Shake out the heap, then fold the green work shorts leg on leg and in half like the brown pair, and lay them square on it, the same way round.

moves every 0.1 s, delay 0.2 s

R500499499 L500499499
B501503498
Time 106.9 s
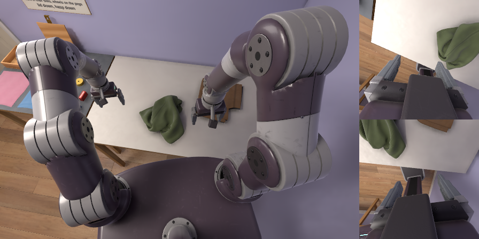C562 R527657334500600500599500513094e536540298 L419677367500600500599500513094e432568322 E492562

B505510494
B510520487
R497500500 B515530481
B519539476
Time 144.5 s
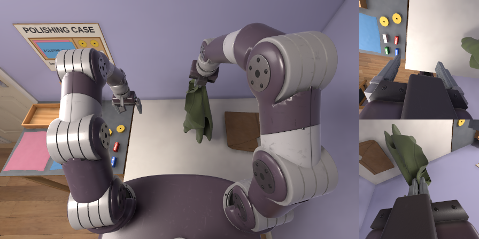C558 R520633379491594534401487509008e539544300 L438679376500600500600500499094e445570329 E500558

R501499499501496498500
hold
hold
hold
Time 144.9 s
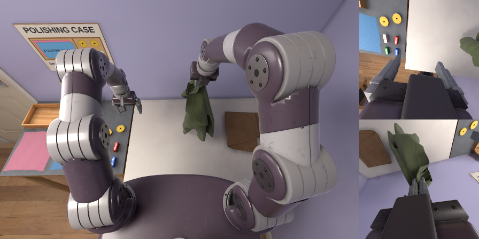C558 R520634379491594533400491499008e539544301 L438679376500600500600500499094e445570329 E500558

hold
hold
hold
hold
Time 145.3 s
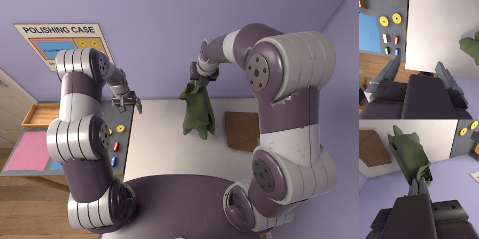C558 R520634379491594533400491499008e539544301 L438679376500600500600500499094e445570329 E500558

R500499498500499500500
hold
hold
R501498499
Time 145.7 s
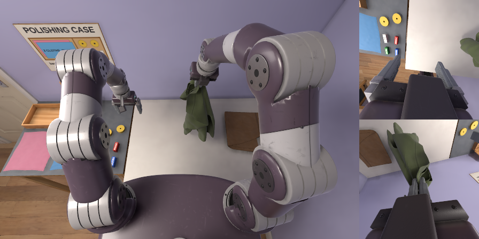C558 R520634379491594533400491498008e539544301 L438679376500600500600500499094e445570329 E500558

hold
hold
hold
hold
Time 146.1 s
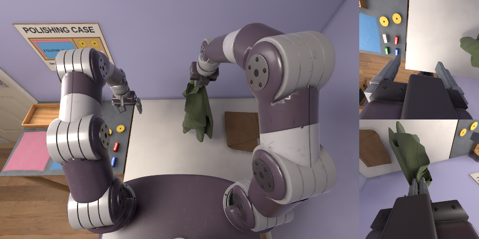C558 R520634379491594533400491498008e539544301 L438679376500600500600500499094e445570329 E500558

hold
hold
hold
hold
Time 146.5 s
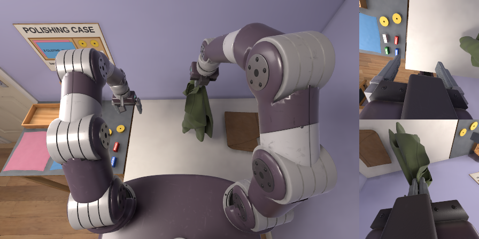C558 R520634379491594533400491498008e539544301 L438679376500600500600500499094e445570329 E500558

hold
hold
hold
hold
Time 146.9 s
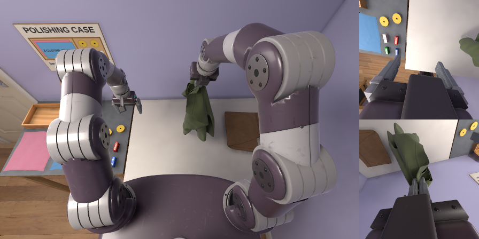C558 R520634379491594533400491498008e539544301 L438679376500600500600500499094e445570329 E500558

hold
hold
hold
hold
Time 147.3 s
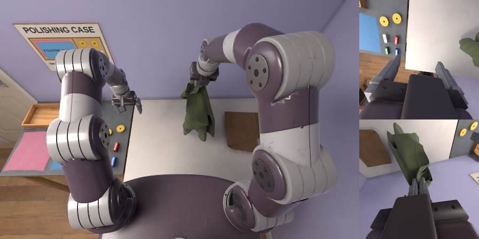C558 R520634379491594533400491498008e539544301 L438679376500600500600500499094e445570329 E500558

hold
hold
hold
hold
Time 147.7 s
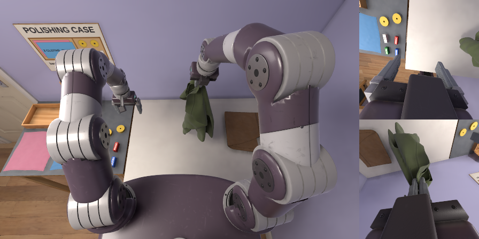C558 R520634379491594533400491498008e539544301 L438679376500600500600500499094e445570329 E500558

hold
hold
hold
hold
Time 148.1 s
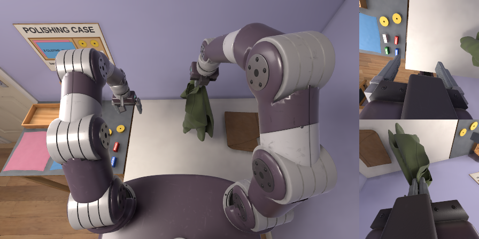C558 R520634379491594533400491498008e539544301 L438679376500600500600500499094e445570329 E500558

hold
hold
hold
hold
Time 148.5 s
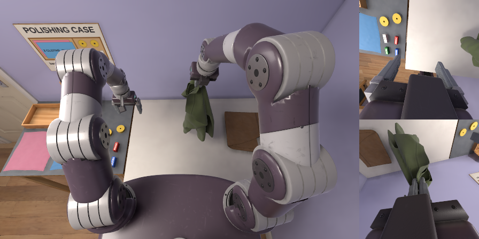C558 R520634379491594533400491498008e539544301 L438679376500600500600500499094e445570329 E500558

hold
hold
hold
hold
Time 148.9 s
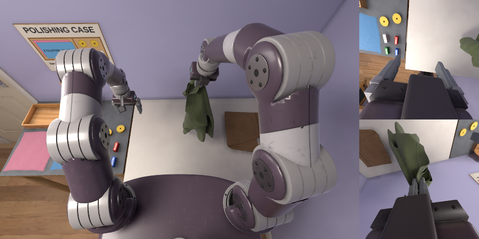C558 R520634379491594533400491498008e539544301 L438679376500600500600500499094e445570329 E500558

hold
hold
hold
hold
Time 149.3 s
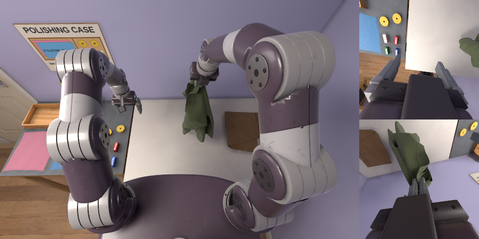C558 R520634379491594533400491498008e539544301 L438679376500600500600500499094e445570329 E500558

hold
hold
hold
hold
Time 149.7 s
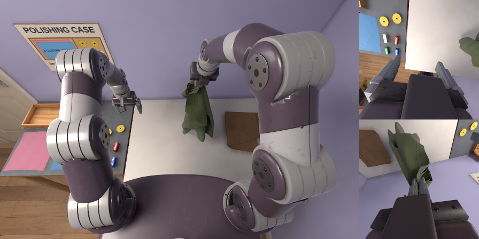C558 R520634379491594533400491498008e539544301 L438679376500600500600500499094e445570329 E500558

hold
hold
hold
hold
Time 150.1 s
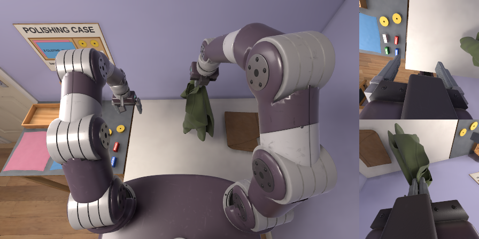C558 R520634379491594533400491498008e539544301 L438679376500600500600500499094e445570329 E500558

hold
hold
hold
hold
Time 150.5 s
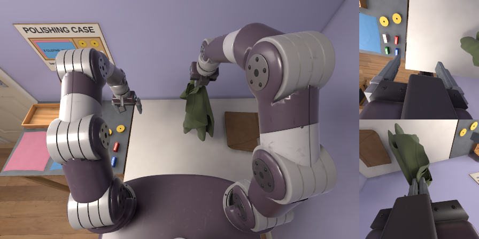C558 R520634379491594533400491498008e539544301 L438679376500600500600500499094e445570329 E500558

hold
hold
hold
hold
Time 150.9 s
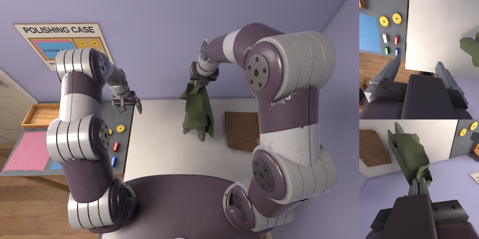C558 R520634379491594533400491498008e539544301 L438679376500600500600500499094e445570329 E500558

hold
hold
L500499499
L499500502502500501500
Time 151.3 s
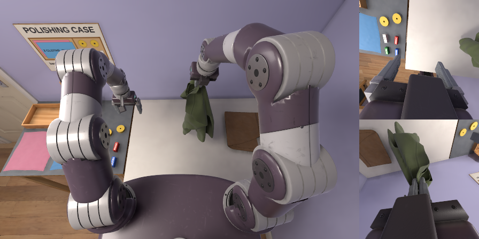C558 R520634379491594533400491498008e539544301 L438679376500600500600500499094e445570329 E500558

L496503508505501503500
L493505517508502506500
L492507527513503507500
L495507536518504507500
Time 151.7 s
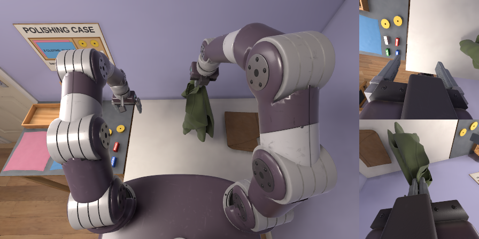C558 R520634379491594533400491498008e539544301 L437681379497600505600503498094e445571330 E500558

L501506544522507506500
L511504550525510503500
L527500553528513498500
L546497549529517492500
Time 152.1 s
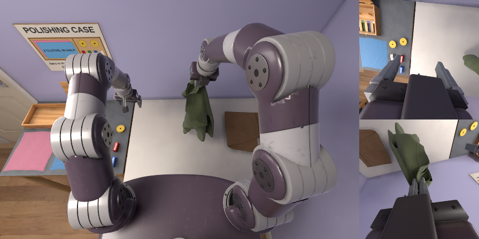C558 R520634379491594533400491498008e539544301 L436684396490594532599513492094e447577333 E500558

L564494541528522485500e506518513
Re499500501 L579490528524526477500e506526507
L586485514520528471500
L588480495514531467500
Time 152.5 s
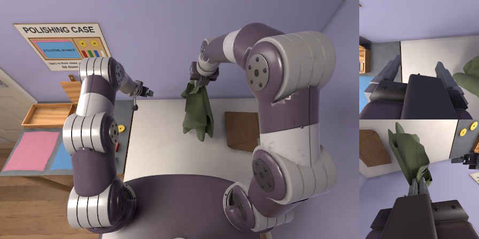C558 R520633379491594533400491498008e539543300 L458682416517574565595505469094e451584337 E500558

L585480472507534465500
L576480452500536465500
L561481437493537467500
L545482428488538470500
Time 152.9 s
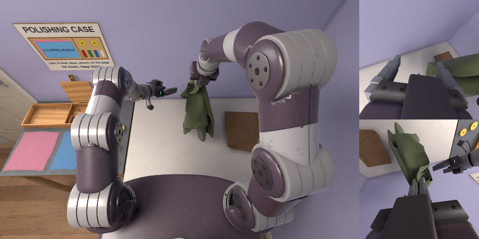C558 R520633379491594533400491498008e539543301 L495675411573542553566473430094e452595341 E500558

L524484431492537476500
L498487453509532483500
L478493478527524487500
L470498492533517489500
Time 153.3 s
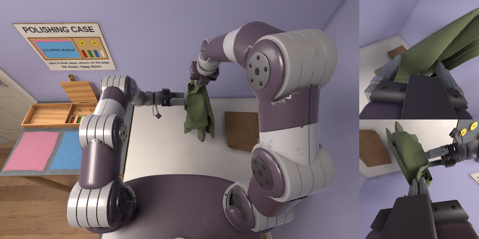C558 R520633379491594533400491498008e539543301 L510669384599512503509449414094e451606343 E500558

L473501494529512491500
L479501494522508493500
L487500495514505495500
L494500496507502498500
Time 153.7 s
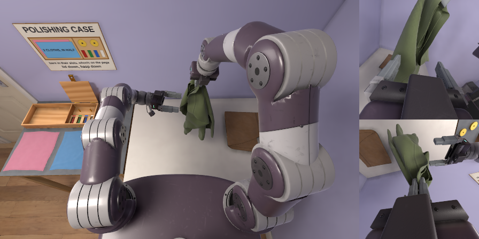C558 R520633379491594533400491498008e539543300 L499669380598501482482490402094e445619342 E500558

R501498498
hold
hold
hold
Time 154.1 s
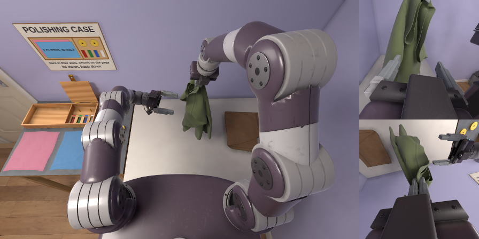C558 R520633379491594533400491498008e539543301 L496669379598500479479500402094e444620343 E500558

hold
L501498497
hold
L501498497
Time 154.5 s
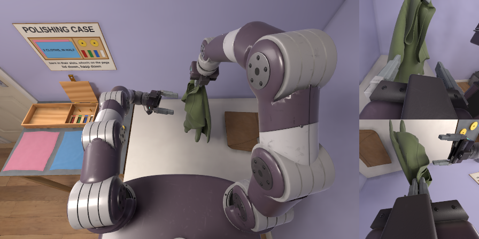C558 R520633379491594533400491498008e539543301 L496669379598500479479500402094e444620342 E500558

hold
hold
L500499499
hold
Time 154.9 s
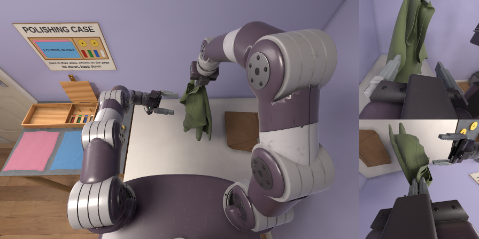C558 R520633379491594533400491498008e539543301 L496669379598500479479500402094e444620342 E500558

hold
hold
hold
hold
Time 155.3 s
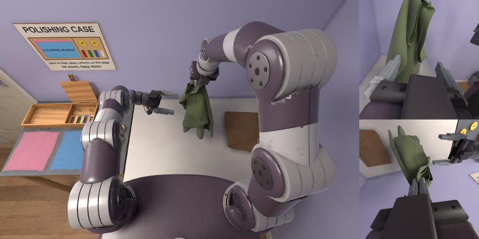C558 R520633379491594533400491498008e539543301 L496669379598500479479500402094e444620342 E500558

hold
hold
hold
hold
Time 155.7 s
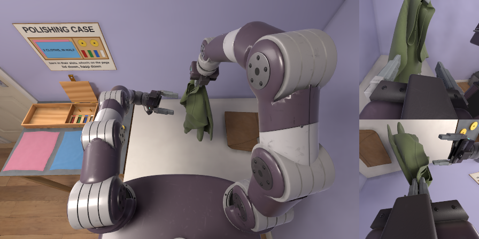C558 R520633379491594533400491498008e539543301 L496669379598500479479500402094e444620342 E500558

hold
hold
hold
hold
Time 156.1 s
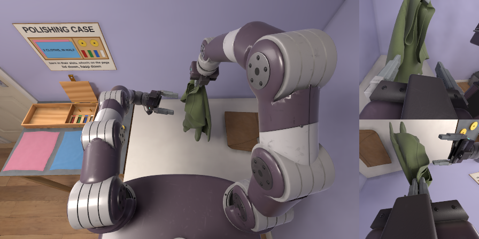C558 R520633379491594533400491498008e539543301 L496669379598500479479500402094e444620342 E500558

hold
hold
hold
hold
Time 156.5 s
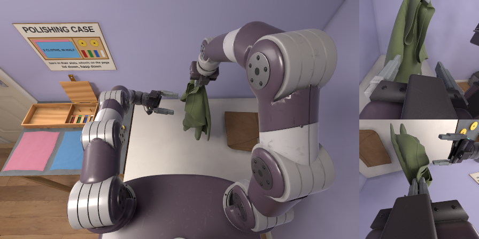C558 R520633379491594533400491498008e539543301 L496669379598500479479500402094e444620342 E500558

hold
hold
hold
hold
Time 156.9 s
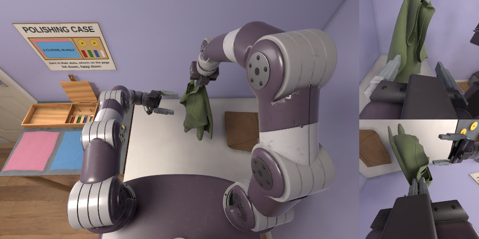C558 R520633379491594533400491498008e539543301 L496669379598500479479500402094e444620342 E500558

hold
hold
hold
hold
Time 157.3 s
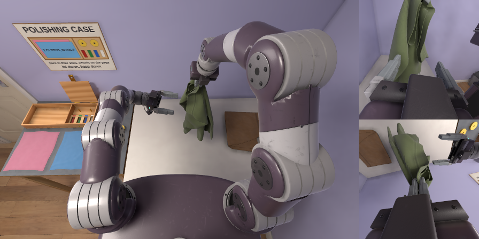C558 R520633379491594533400491498008e539543301 L496669379598500479479500402094e444620342 E500558

hold
hold
hold
hold
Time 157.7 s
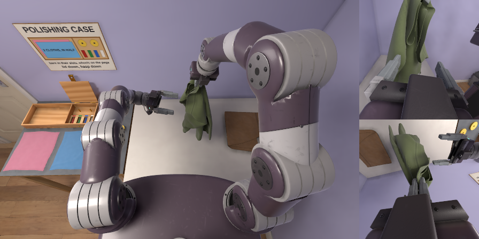C558 R520633379491594533400491498008e539543301 L496669379598500479479500402094e444620342 E500558

hold
hold
hold
hold
